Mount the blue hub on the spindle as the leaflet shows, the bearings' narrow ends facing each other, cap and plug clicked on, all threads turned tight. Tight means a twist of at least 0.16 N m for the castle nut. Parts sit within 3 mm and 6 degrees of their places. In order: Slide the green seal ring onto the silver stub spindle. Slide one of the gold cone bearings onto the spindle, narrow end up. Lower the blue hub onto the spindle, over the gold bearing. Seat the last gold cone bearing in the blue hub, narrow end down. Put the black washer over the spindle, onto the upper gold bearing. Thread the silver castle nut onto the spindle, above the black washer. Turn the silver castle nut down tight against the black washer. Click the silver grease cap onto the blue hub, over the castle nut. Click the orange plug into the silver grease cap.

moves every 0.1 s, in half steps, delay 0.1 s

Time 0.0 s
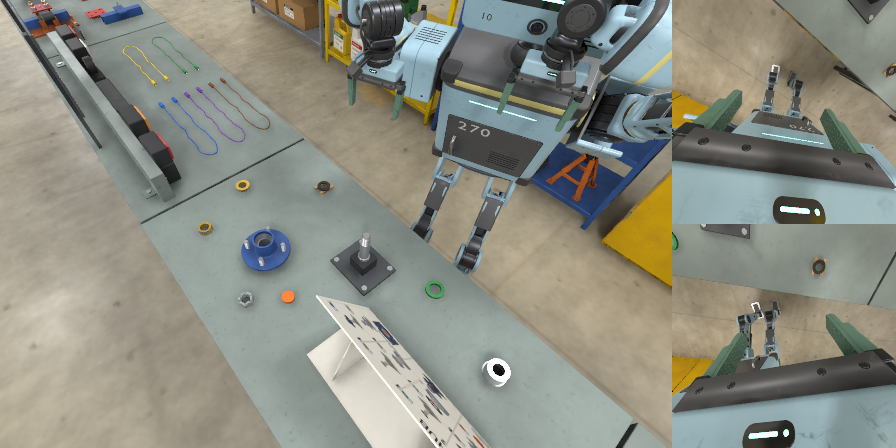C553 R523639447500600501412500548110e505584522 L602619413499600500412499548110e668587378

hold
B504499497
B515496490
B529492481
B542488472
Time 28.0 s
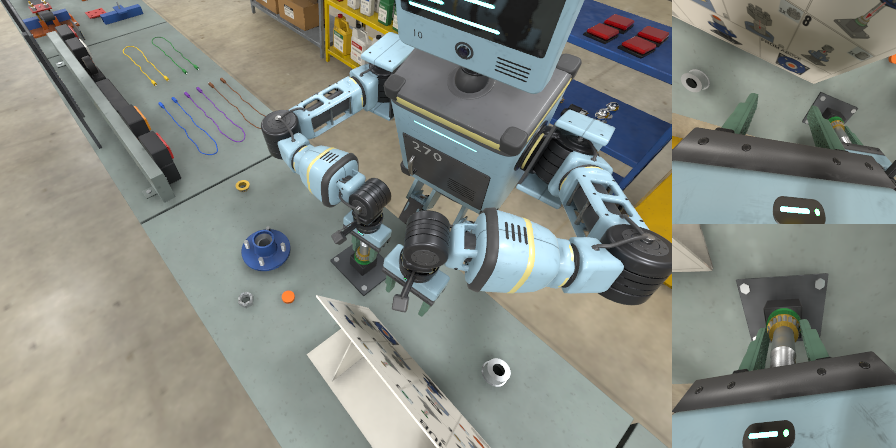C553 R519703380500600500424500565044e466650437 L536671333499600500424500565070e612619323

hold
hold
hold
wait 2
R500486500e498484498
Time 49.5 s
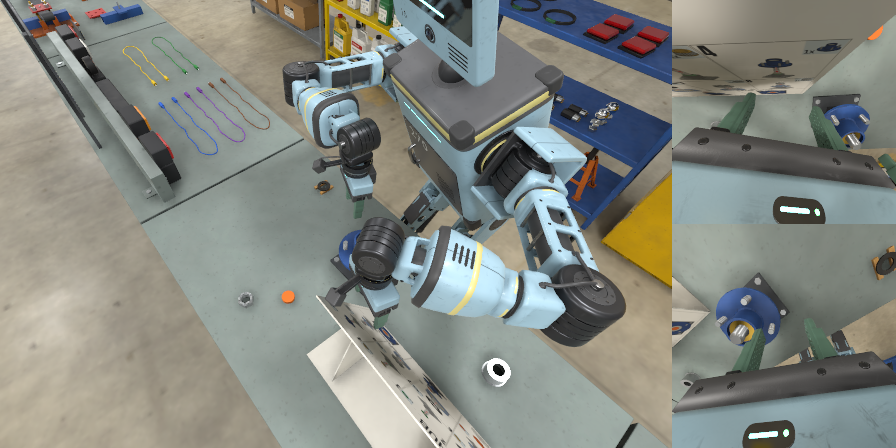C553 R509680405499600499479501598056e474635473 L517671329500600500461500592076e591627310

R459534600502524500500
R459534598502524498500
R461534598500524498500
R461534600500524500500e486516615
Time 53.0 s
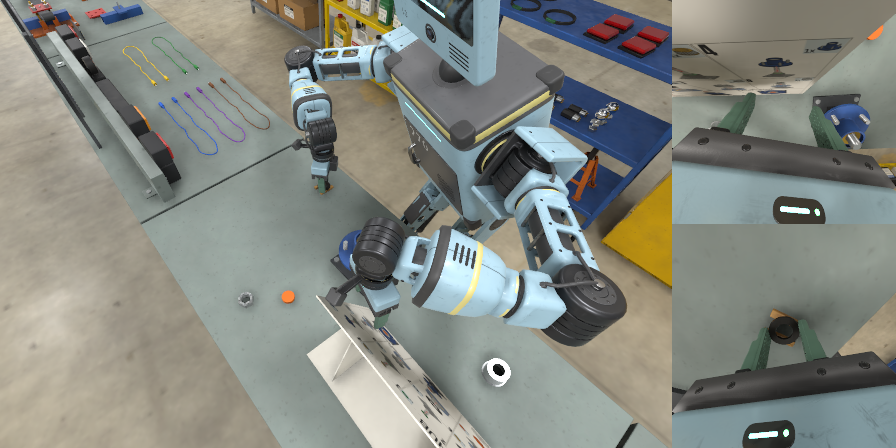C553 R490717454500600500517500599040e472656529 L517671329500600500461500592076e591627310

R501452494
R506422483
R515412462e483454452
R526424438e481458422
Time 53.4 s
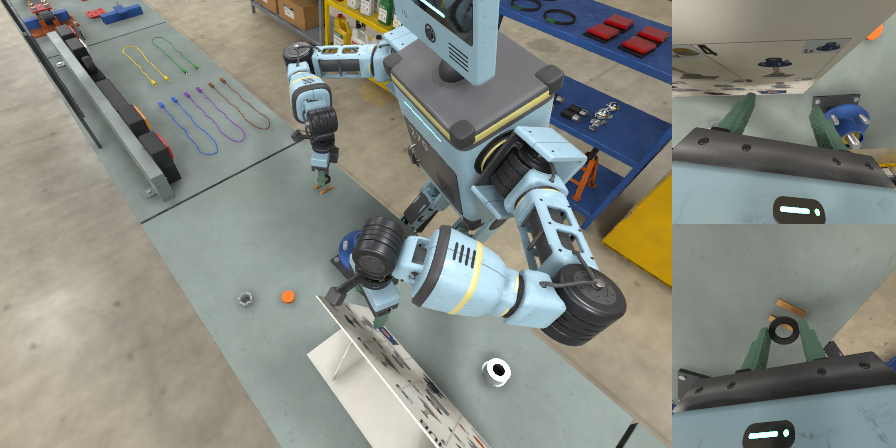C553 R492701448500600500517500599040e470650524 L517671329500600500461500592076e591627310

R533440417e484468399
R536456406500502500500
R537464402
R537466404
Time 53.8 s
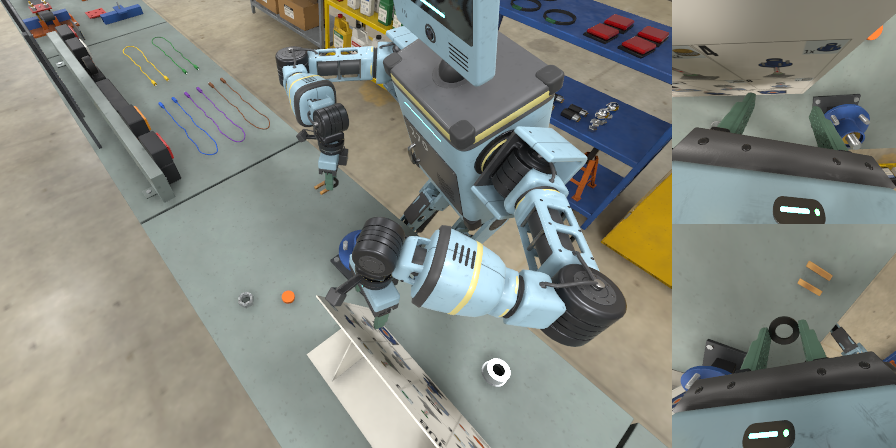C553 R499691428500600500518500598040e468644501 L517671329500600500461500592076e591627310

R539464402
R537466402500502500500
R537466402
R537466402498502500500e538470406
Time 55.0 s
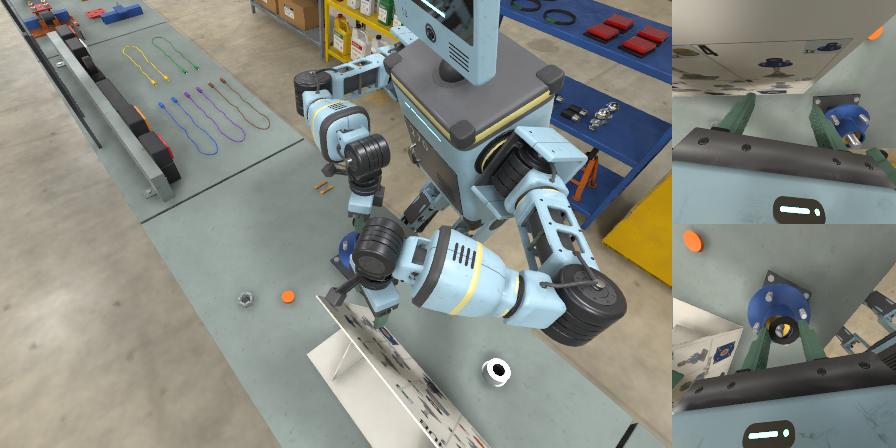C553 R515676385500600500521500598040e485633455 L517671329500600500461500592076e591626310

hold
hold
R509504489
R517508477
R517512477500498500500
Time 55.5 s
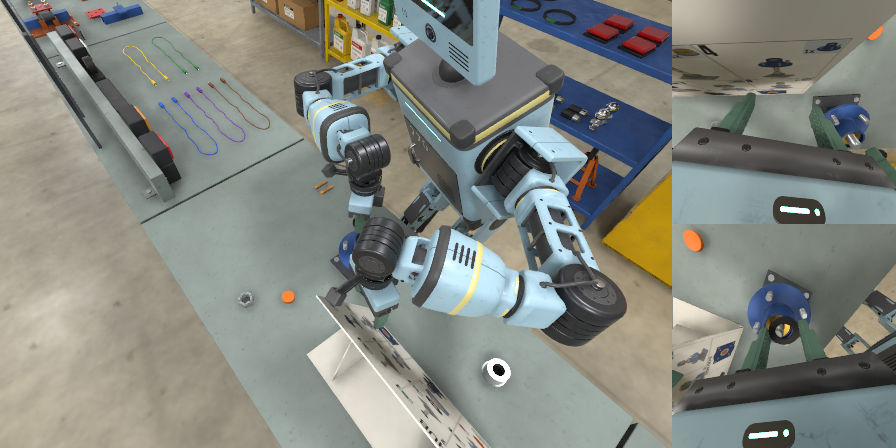C553 R516677384500600500520500598040e487633453 L517671329500600500461500592076e591626310

R512512482
R505512489
R503512495
R502518500
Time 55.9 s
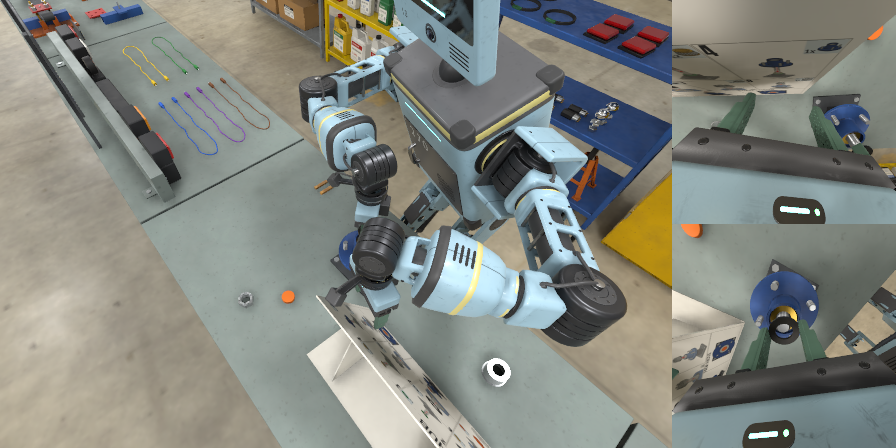C553 R518680380500600500520500598040e489635451 L517671329500600500461500592076e591626310

R502526500
R500528500
R500526500
R500522500e497506505
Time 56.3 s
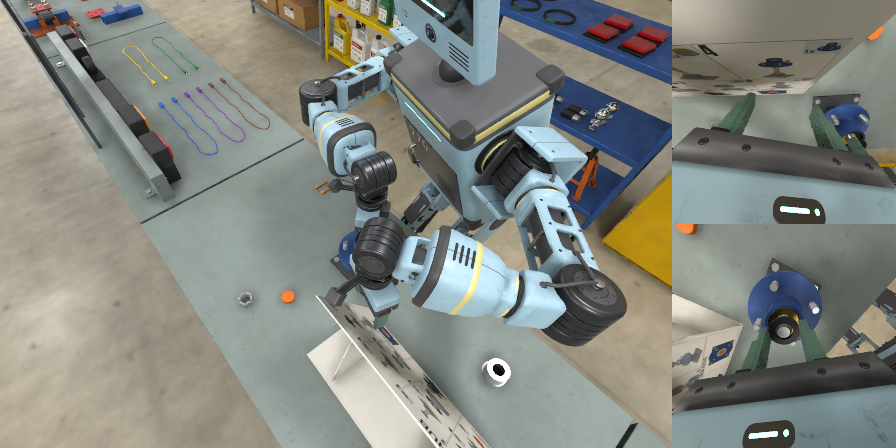C553 R518685380500600500520500598040e489638451 L517671329500600500461500592076e591627310

R500516500
R500508500
hold
hold
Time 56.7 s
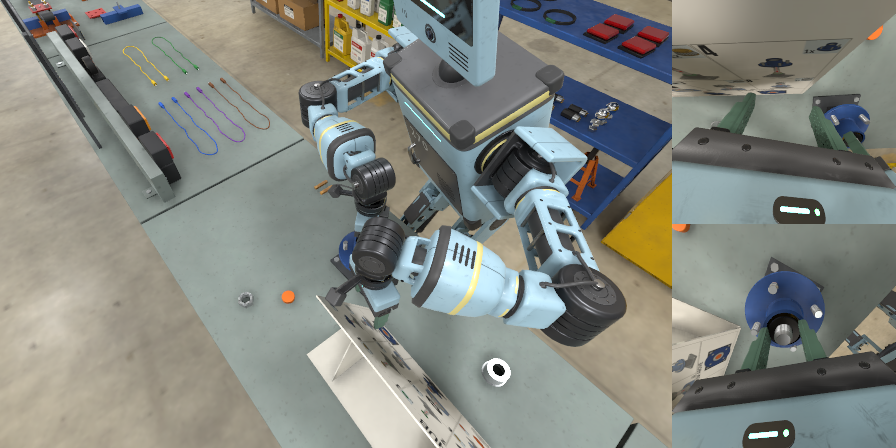C553 R518687380500600500520500598040e489638451 L517671329500600500461500592076e591627310

R500502500500500500512
hold
hold
hold
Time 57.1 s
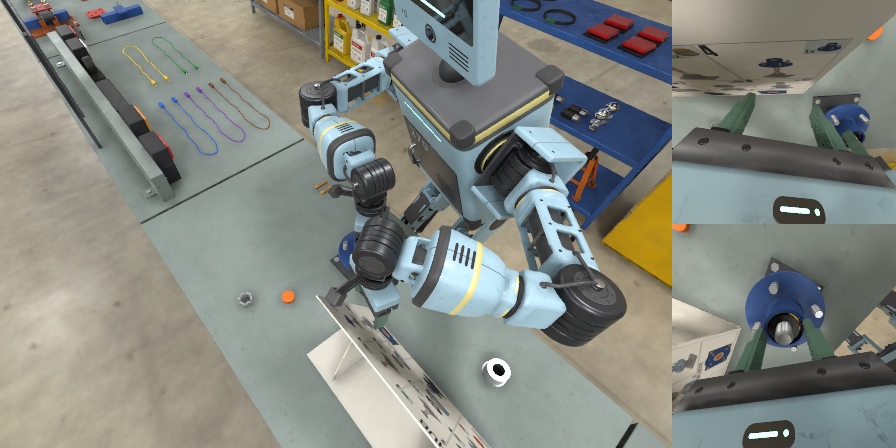C553 R518687380500600500520500598052e489638451 L517671329500600500461500592076e591627310

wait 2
R500488502
R500472502
R500450500
R500436500
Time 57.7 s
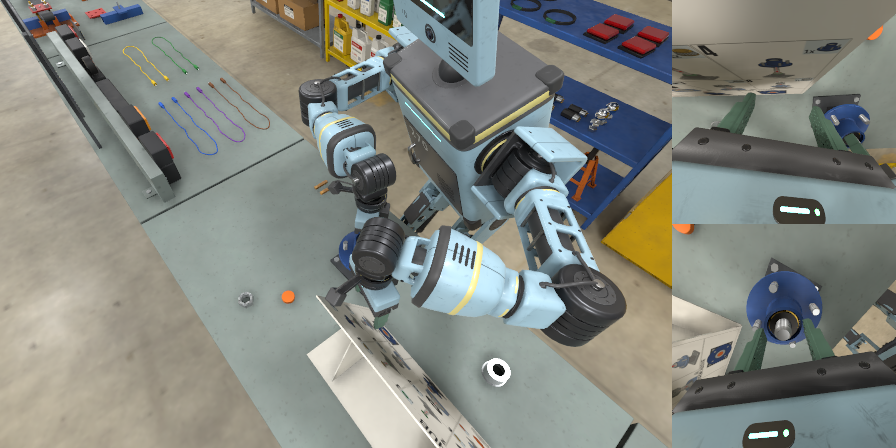C553 R518680380500600500520500598052e489635451 L517671329500600500461500592076e591627310

R500444500
R500464500
R500482500
hold
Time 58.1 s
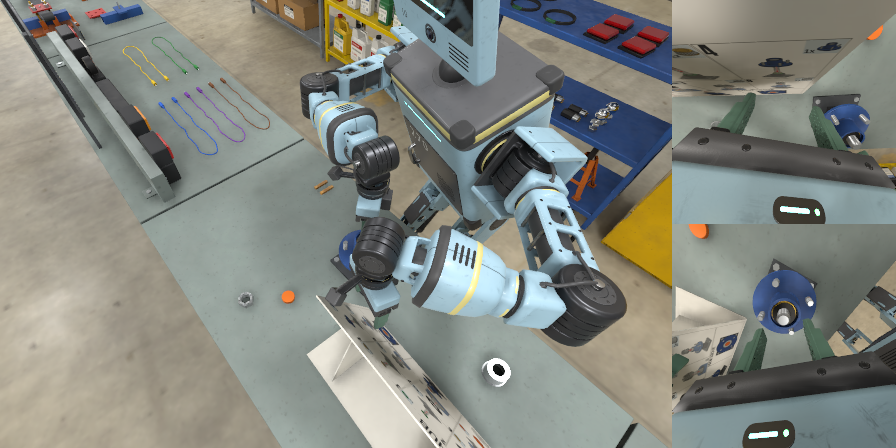C553 R518673380500600500520500598052e490631451 L517671329500600500461500592076e591627310

hold
hold
B500500503
B500502512
B500504526
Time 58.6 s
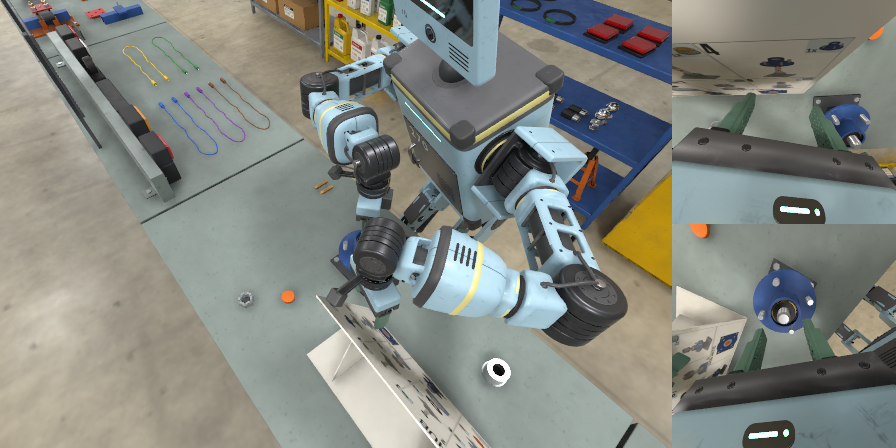C553 R519673379500600500518500598052e490631449 L518671328500600500460500592076e593627309

B499505539
B499506550
B499508560
B499509567
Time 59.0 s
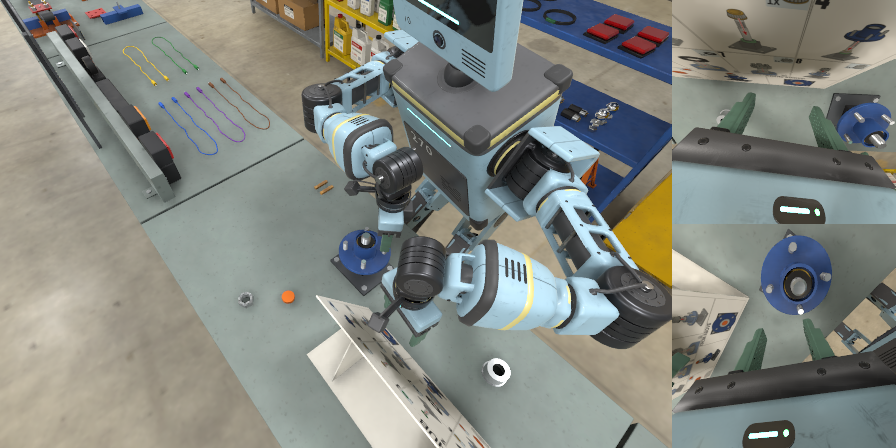C553 R535673366500600500501500600052e493631433 L543671315500600500445500584076e615627309

B499510573
B499510576
B499510575
B499509571
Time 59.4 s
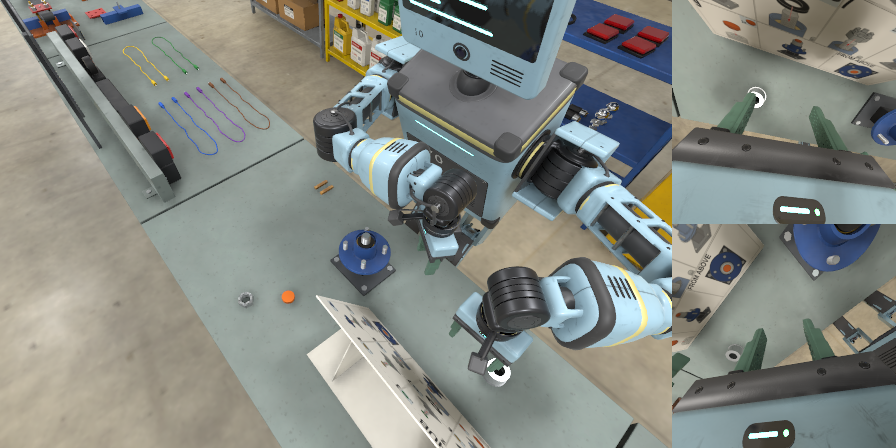C553 R556673353500600500482500598052e503631408 L573671305500600500430500571076e649627315

B499509565
B499508558
B499506548
B499505536
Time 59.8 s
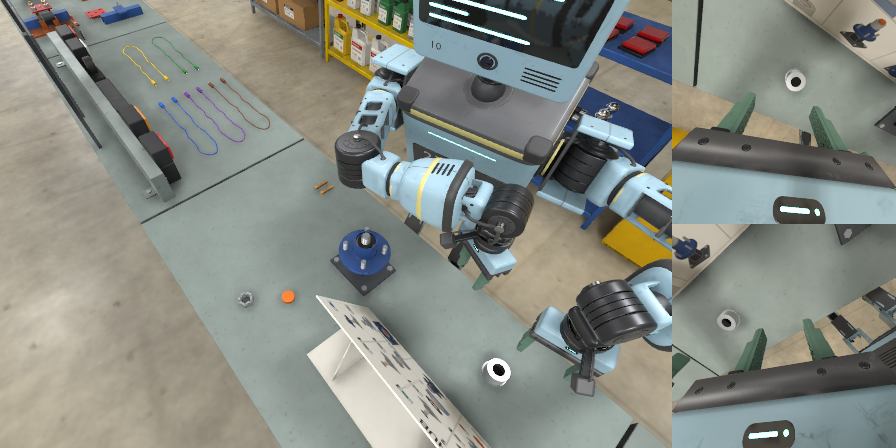C553 R578673346500600500463500593052e514631391 L604671302500600500417500556076e675627325

B499503524
hold
hold
R498500500500500498500
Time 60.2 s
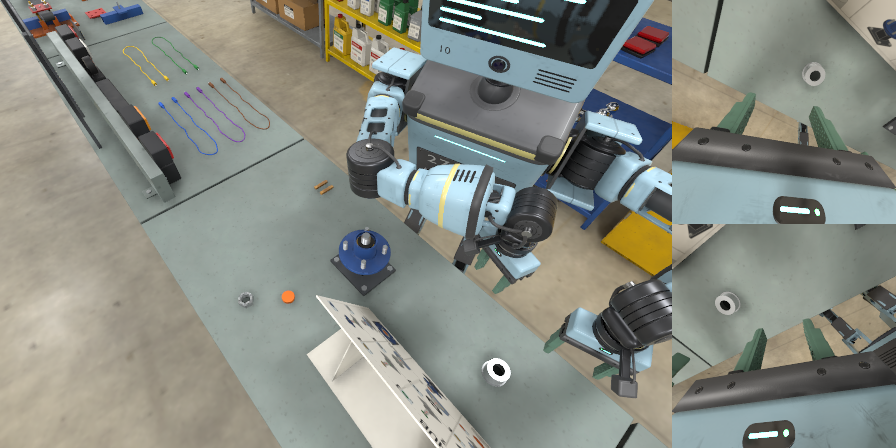C553 R581673346500600500461500592052e517631387 L609671302500600500416500554076e681627328

hold
hold
hold
hold
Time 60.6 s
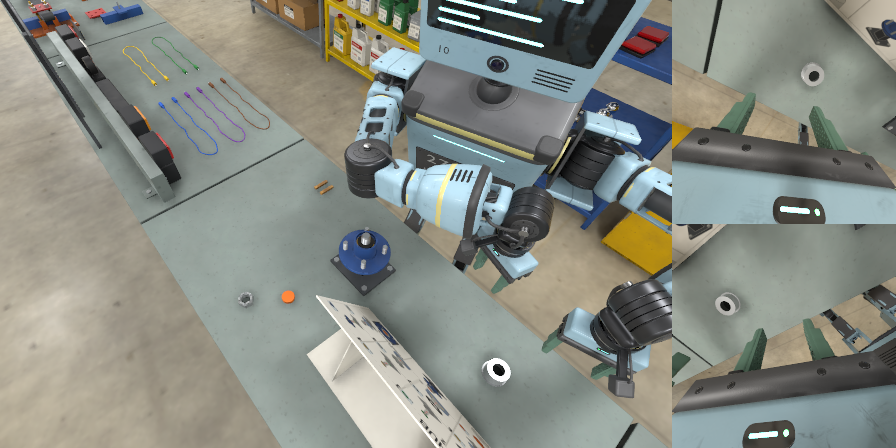C553 R581673346500600500461500592052e517631387 L609671302500600500416500554076e680627328

hold
R486502500500490500506e488488504
R470502502500480500500e469482510
R442504504500462500500e450490515
R418506505500446500500e430504522
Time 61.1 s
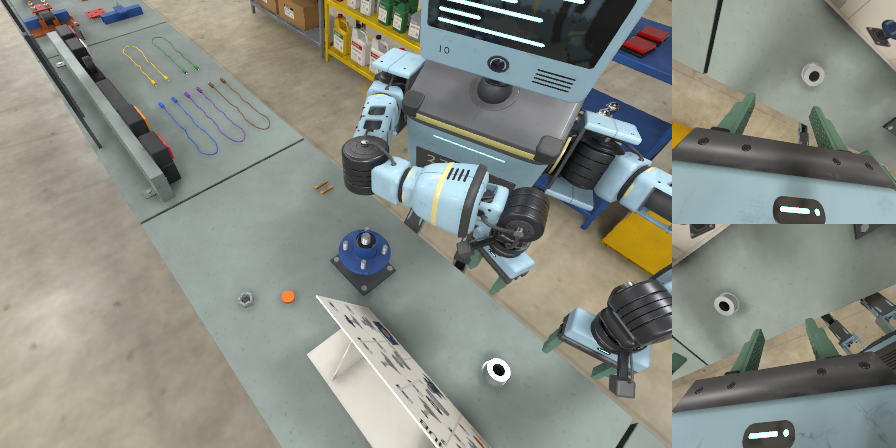C553 R574673346500600500447500584058e511629389 L609671302500600500416500554076e680627328

R404508505500436500500
R400508506500432500500
R398508506500432502500
R396508506500430502500
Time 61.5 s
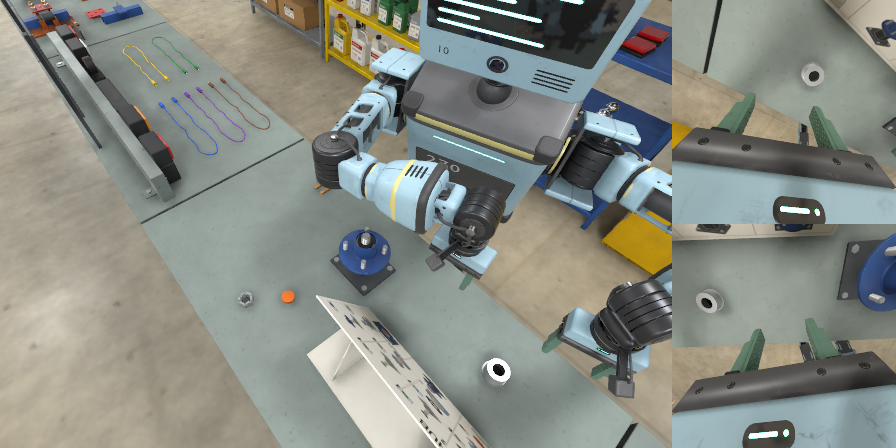C553 R556675347501600500416501555058e494632396 L609671302500600500416500554076e680627328

R396508506500430500500
R396508506500430500500e438508545
R396508506498430502500e440504549
R396508504498428502500e446506548
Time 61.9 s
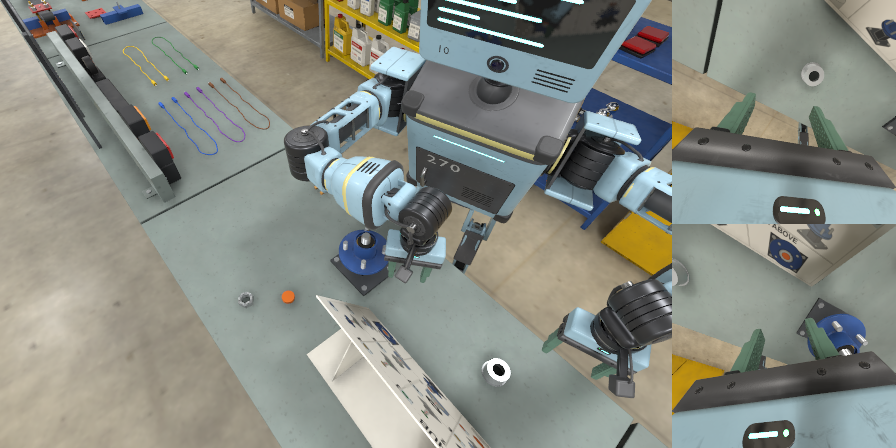C553 R533677349500600500400500506058e480635407 L609671302500600500416500554076e680626328

R398510506500428502500e452510547
R398508506500430500500e456508546
R398508506500430500500
R396510506500430502500
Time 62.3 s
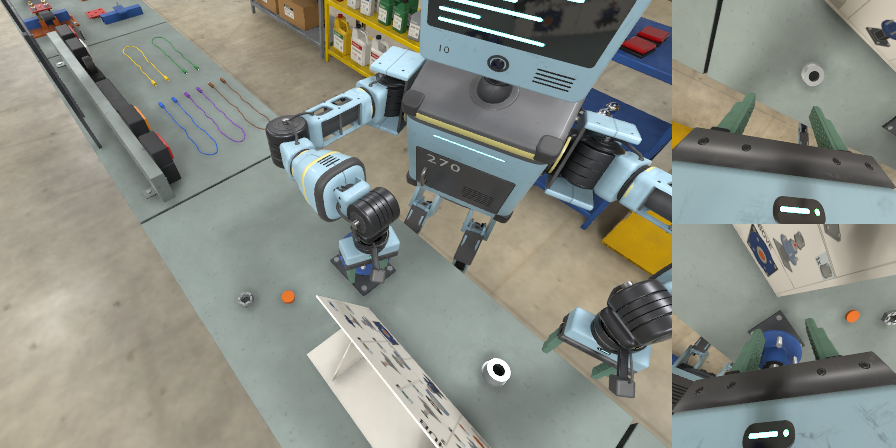C553 R511679351501600500411501455058e470637417 L609671302500600500416500554076e680627328

R398506504498430502500
R398508506500430502500
R396508506500428502500
R396510506500428502500e480498533
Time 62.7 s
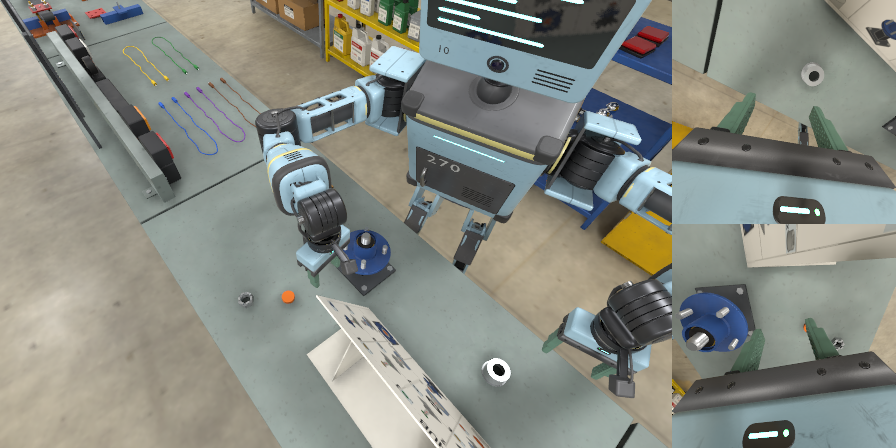C553 R485681353500600500451500413058e464639426 L609671302500600500416500554076e680627328

R398510506498430500500e484496528
R398508504498430500500
R396508504498430502500
R398510506500430502500
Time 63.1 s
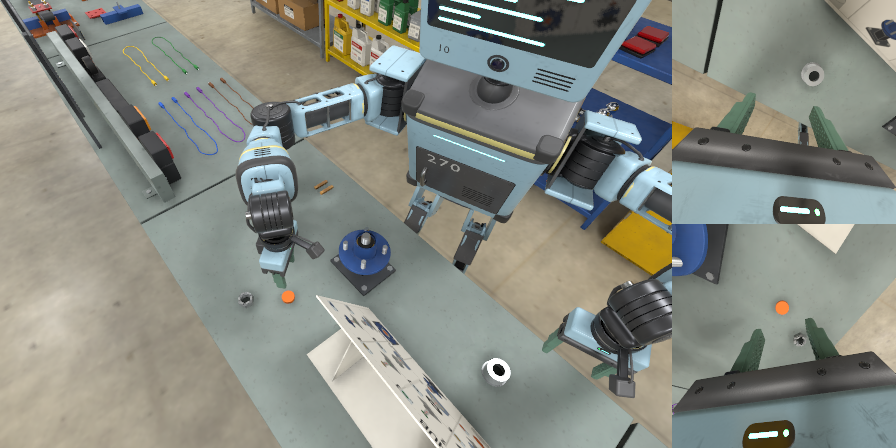C553 R463683354501600500501500400058e461639431 L609671302500600500416500554076e680626328

R408512505500436502500
R420520505498444502500
R438544502498456502500
R458566502500470500500
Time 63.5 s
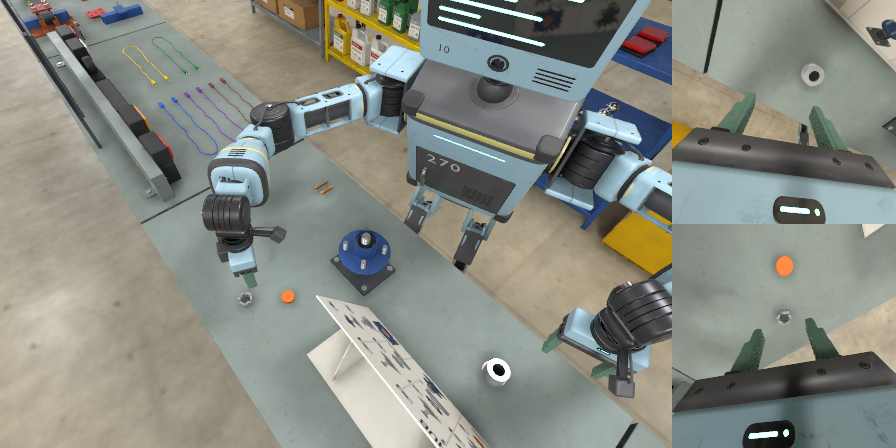C553 R447686355500600500538500408058e461641431 L609671302500600500416500554076e680626328

R480584499500484500500
R494586499
R500568498
R500544500
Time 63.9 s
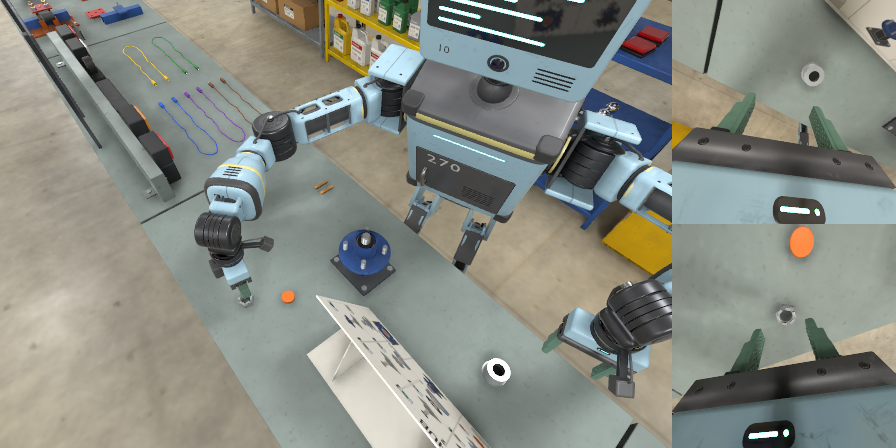C553 R443705356501600500547500412058e462649430 L609671302500600500416500554076e680626328

R502524500
hold
hold
hold
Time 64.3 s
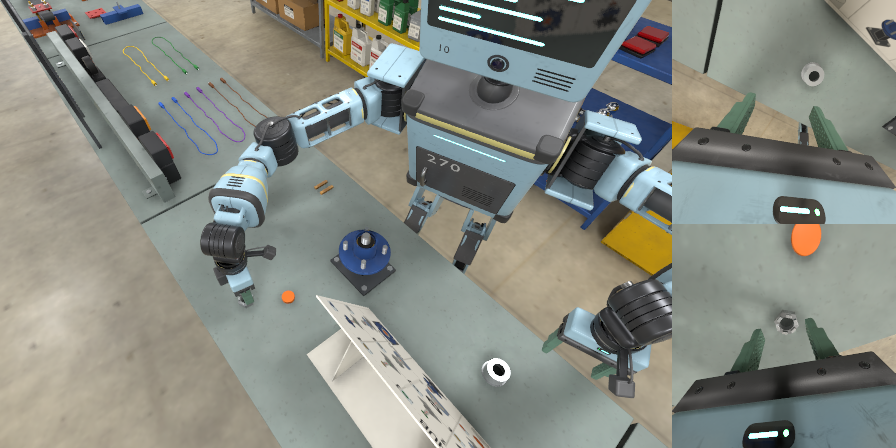C553 R443708356501600500547500412058e462650430 L609671302500600500416500554076e680626328

hold
R495516493500490502500
R490532487500482502500
R493540491500486500500
R498538498
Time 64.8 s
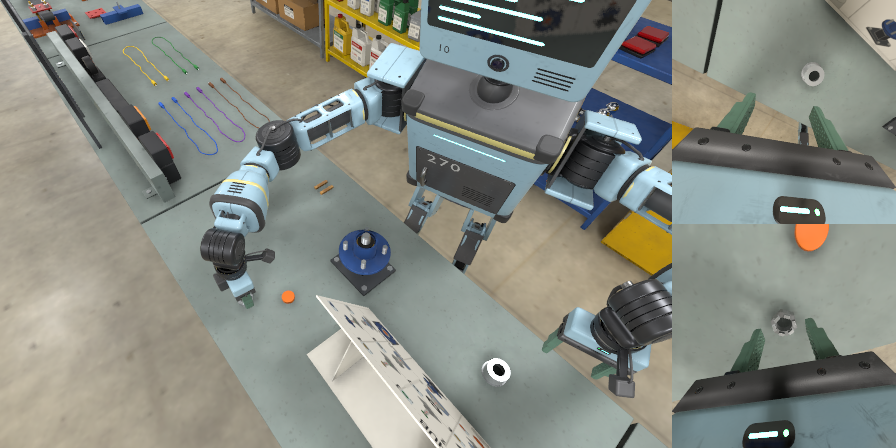C553 R441714354500600500555500416058e464652428 L609671302500600500416500554076e680626328

R500530500
R500518500
hold
hold
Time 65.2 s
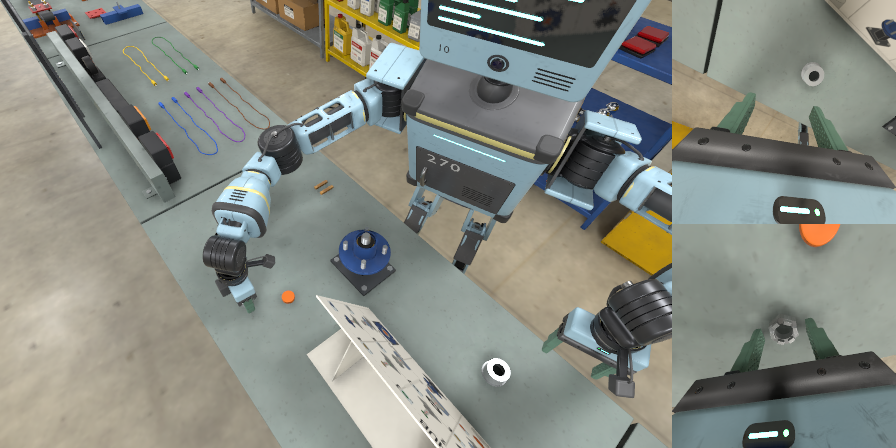C553 R442718354500600500555500417058e465655427 L609671302500600500416500554076e680626328

hold
hold
R498500500500500500460
R500498500500500500460 L498502500500500500497
R502484502500498500460 L494512503
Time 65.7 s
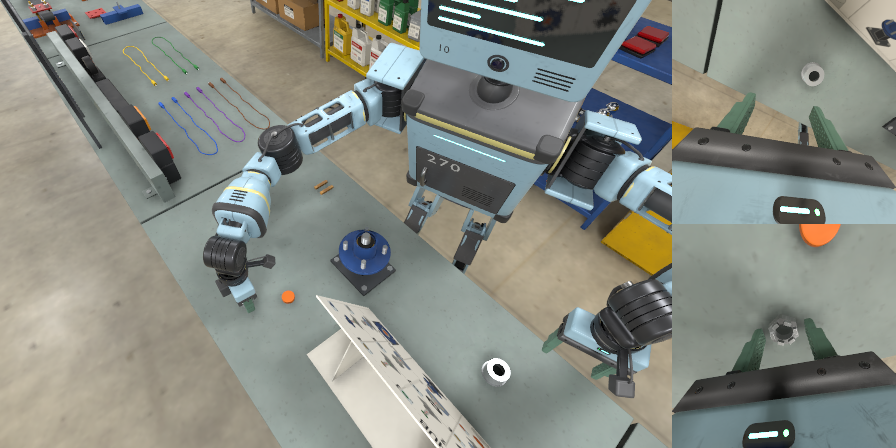C553 R441718354500600500555500417036e465655427 L608671302500600500416500554073e680626328

R508468503500494502464 L487526506
R523456509500486502500 L473546512
R541452517500476500500e478474531 L462566515
R558452526500464500500 L456578518
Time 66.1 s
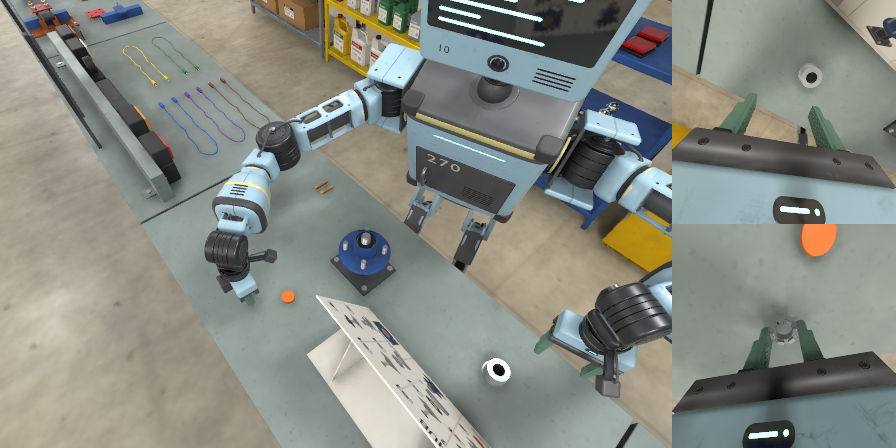C553 R445711355499600500561500421035e462651432 L604678304500600500416500554073e677629326

R575454532502454500500 L454582520
R588452534502450500500 L454578520
R594450538502446498500 L458574518e464518485
R594450540502444498500 L469554512
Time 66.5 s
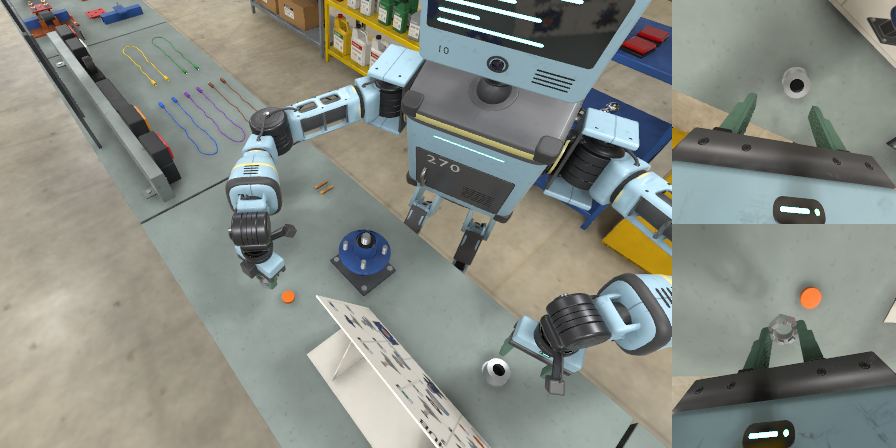C553 R464700363499600500587501450035e458647440 L594698309500600500416500554073e669634322

R594448540500442500500 L481534509
R592450540500444500500 L493516505
R596448539502444500500e500476498
R594450538502444500500e501474494
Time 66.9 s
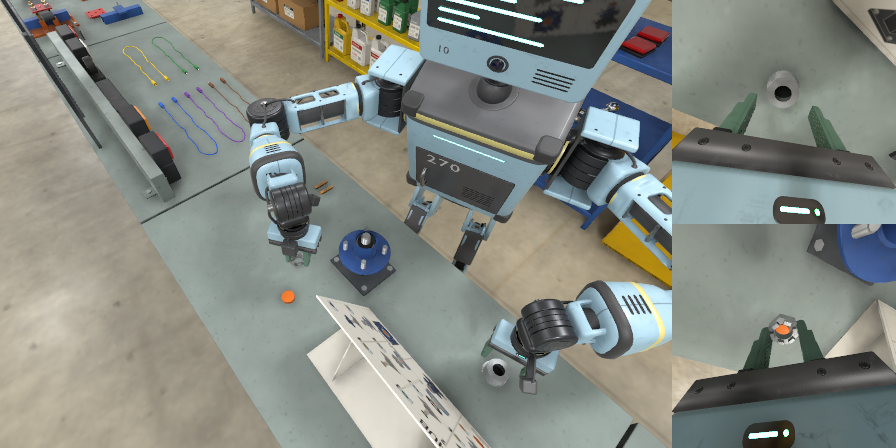C553 R482690370499600499599501485035e457643442 L591702310500600500416500554073e666636322

R594448538502444500500
R590452536502446500500
R581456531502452498500
R562466524502464498500
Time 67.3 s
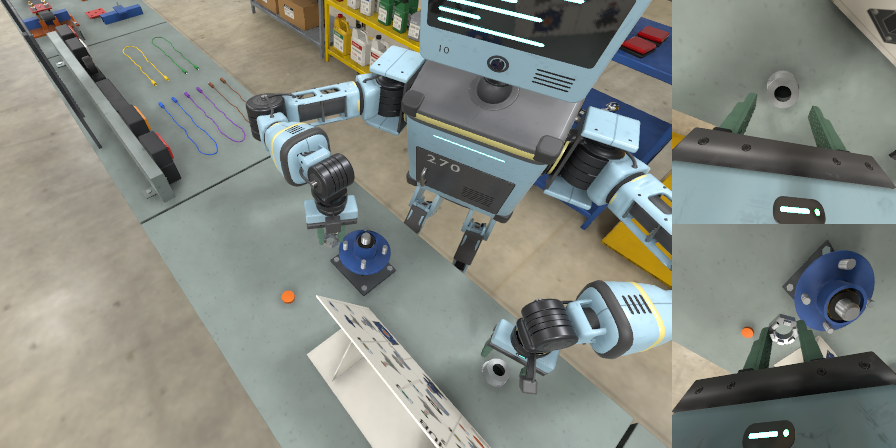C553 R501679378499600500597501525035e458638439 L591702310500600500416500554073e666636322

R540478515500476500500
R517490508500488500500 L498500500
hold
R500500500
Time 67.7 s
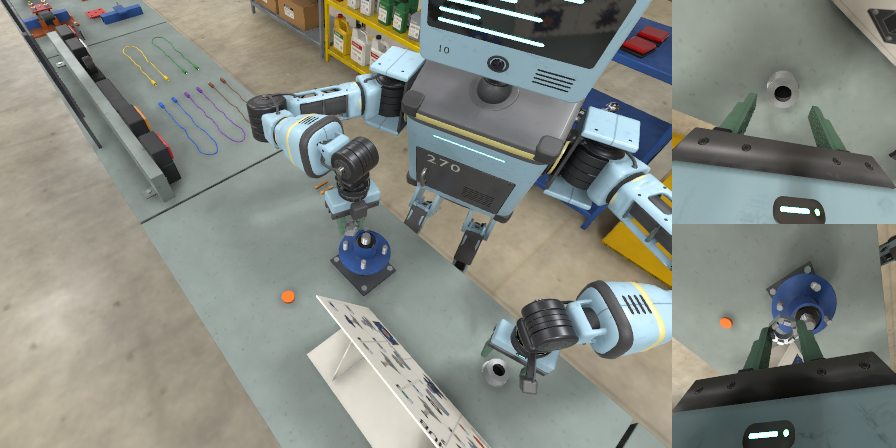C553 R508675381499600500592501540035e459637437 L591702310500600500416500554073e666636321

hold
hold
R526504498500504500500
R548508497500506498500
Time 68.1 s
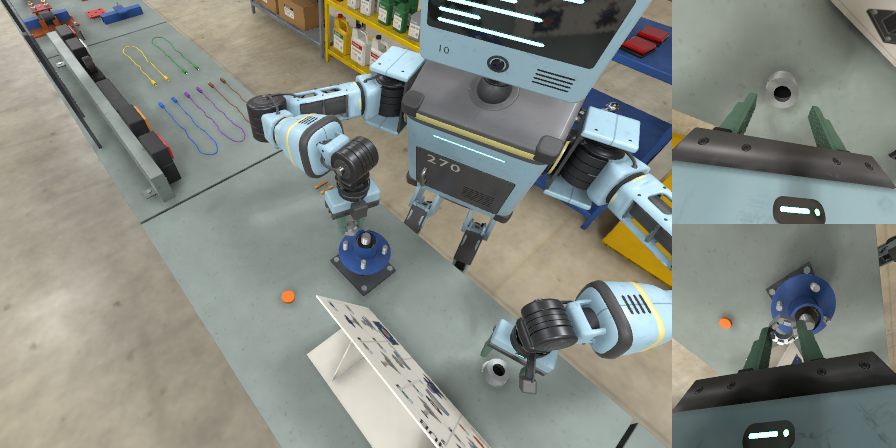C553 R510676380500600500592500538035e459637435 L591702310500600500416500554073e666636321

R546510498500506500500e512498472
R532510498500506500500e509496481
R520510499500506498500
R510512501500506498500
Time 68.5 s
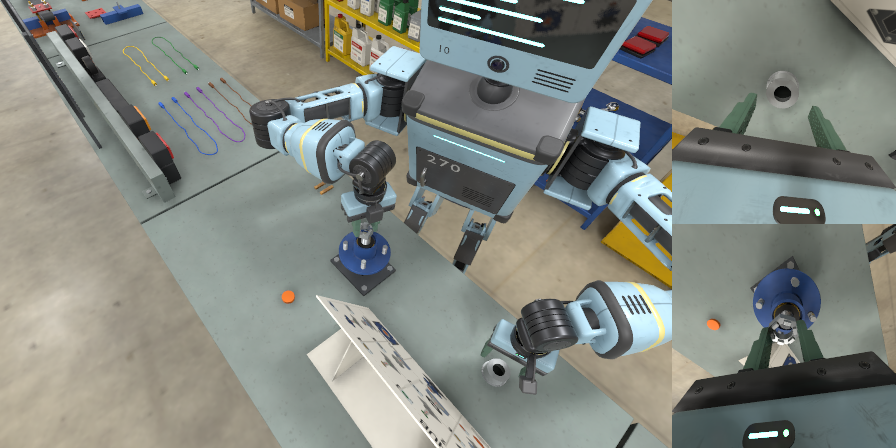C553 R518678380500600500594500534035e461637431 L591702310500600500416500554073e666636321

R504520499
R502524500
R500526500
R500524500
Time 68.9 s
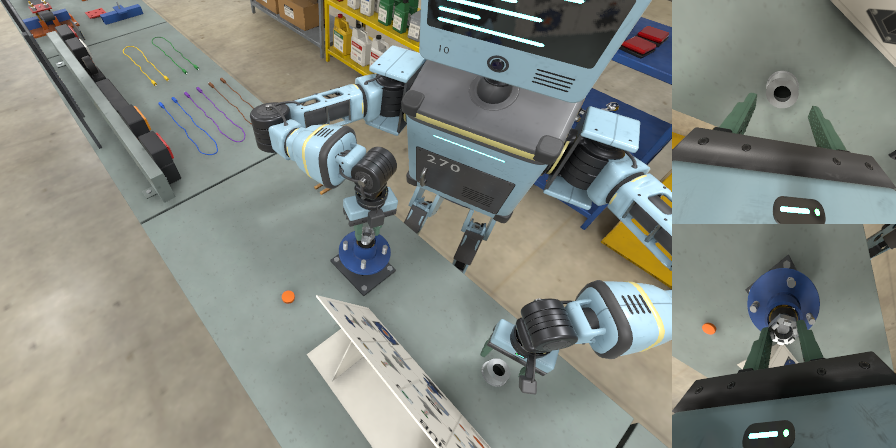C553 R519683380500600500594500533035e461640430 L591702310500600500416500554073e666636321

R500520500
R500516500
hold
hold
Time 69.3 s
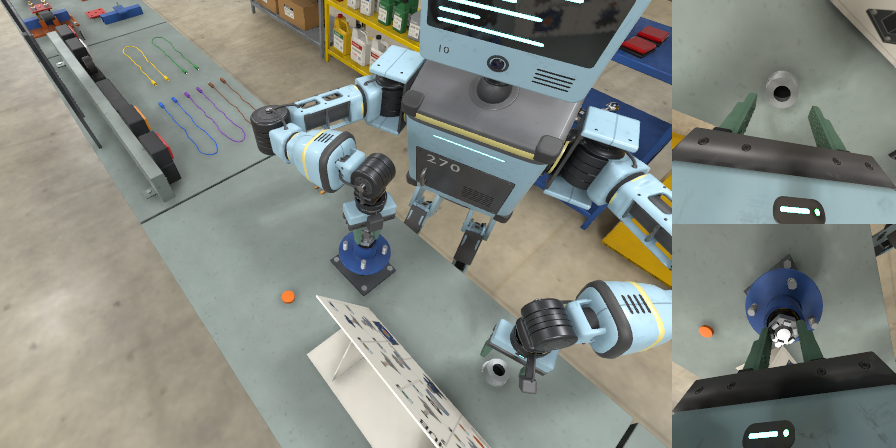C553 R519685380500600500595500533035e461641431 L591702310500600500416500554073e666636321

hold
hold
R500508500500544500500
R500508500500588500500
R500508500500606498500e497496505
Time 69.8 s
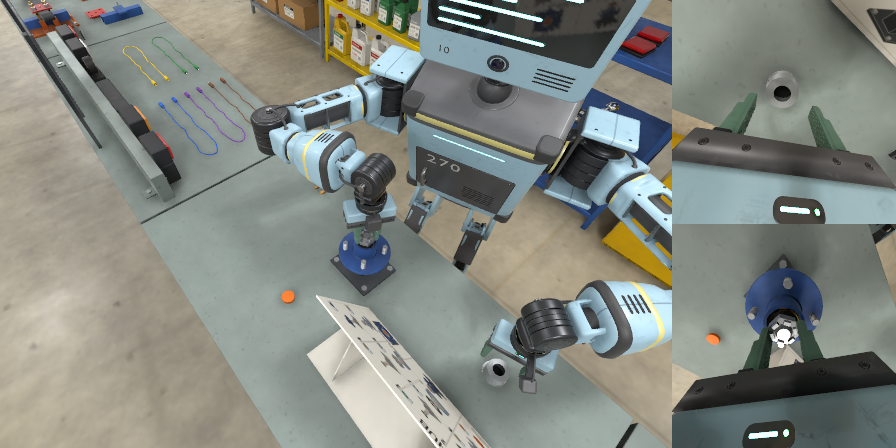C553 R518685380500600500600500492035e461642431 L591702310500600500416500554073e666636321

R502506500500608498500
R502506500500608498500
R502506500500608498500
R502506500500608498500
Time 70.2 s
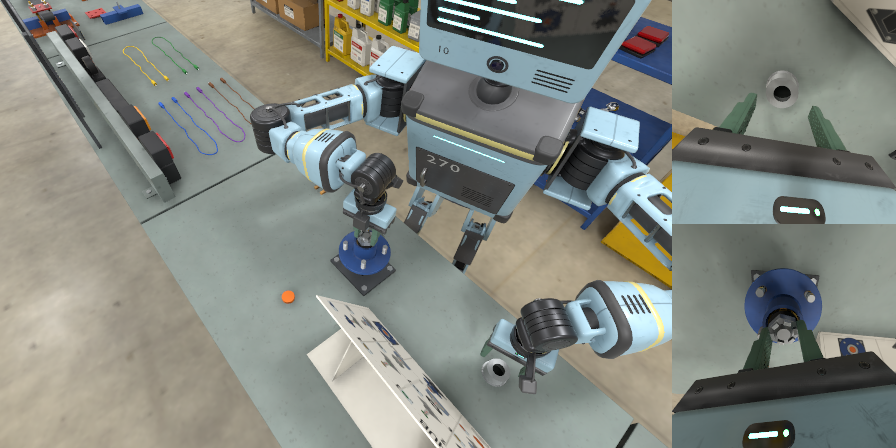C553 R518685380499600500564501423035e461640431 L591702310500600500416500554073e666636321

R504506499500610498500e498496502
R504506499499608496500
R504506499499608496500
R504506499500608498500
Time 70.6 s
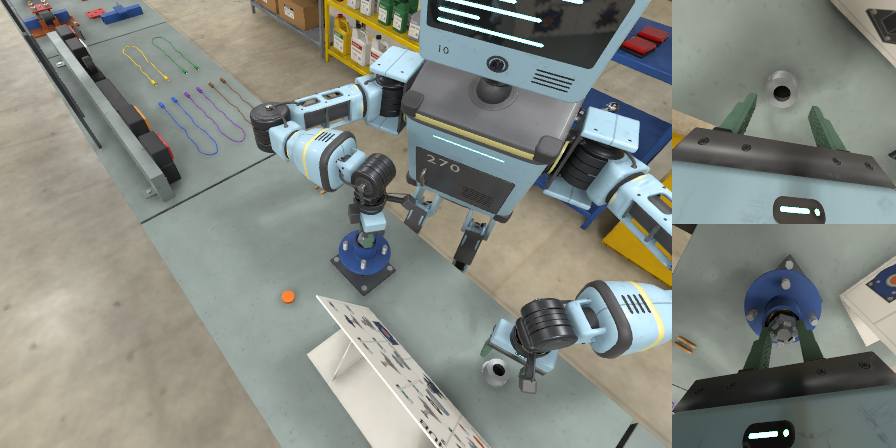C553 R518685380499600501500501400035e461640431 L591702310500600500416500554073e666636321

R504506497498610498500e498496502
R504506497497608496500
R504506497498608498500
R504506497498608498500
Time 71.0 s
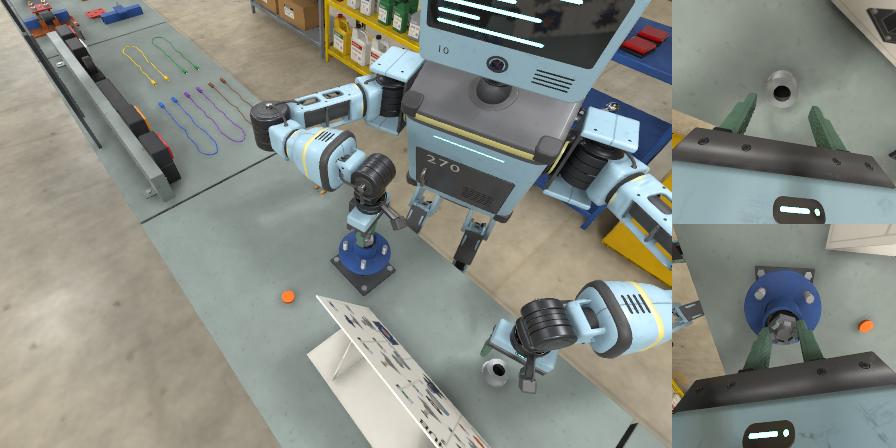C553 R518685380499600501422500438035e461639431 L591702310500600500416500554073e666636321

R504506497498608498500e500494502
R503506495498610498500
R503506495498610498500
R501506496498608498500
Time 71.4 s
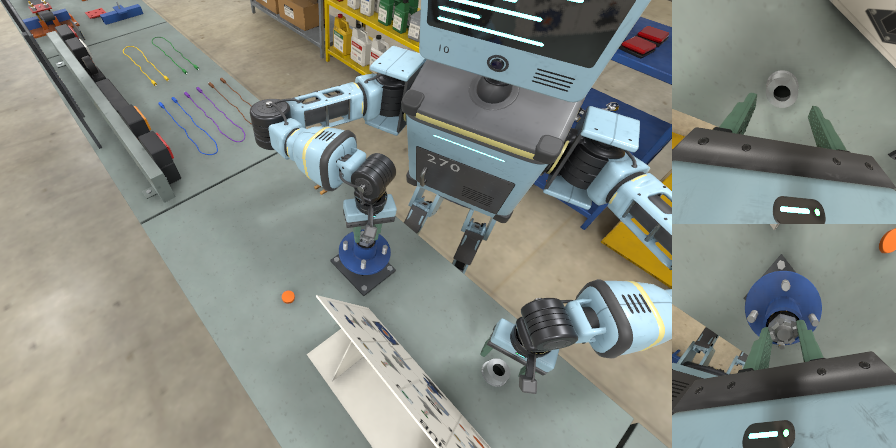C553 R518685380500600501400500503035e461638431 L591702310500600500416500554073e666636322

R501506496498608498500e497496505
R501504496498610498500
R501504496498608498500
R501504496498608498500
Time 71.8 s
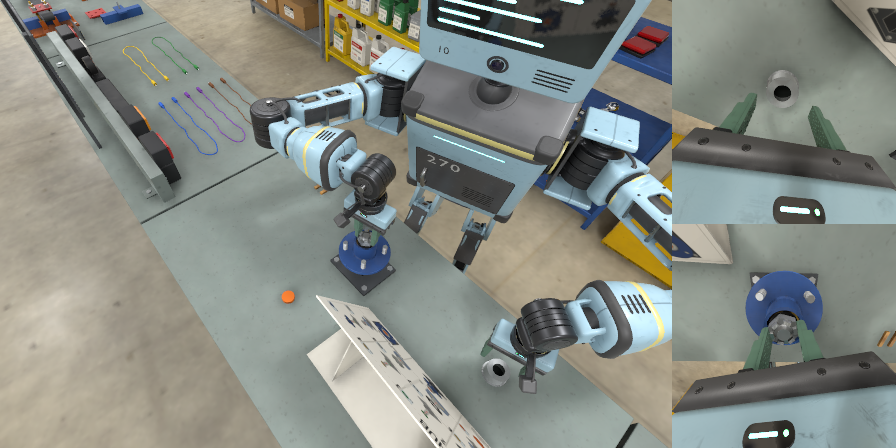C553 R519686380500600501440499580035e461637431 L591702310500600500416500554073e666636321

R499504496498608500500
R499504496498608500500e500492502
R500504498498602500500
R500504498498566500500
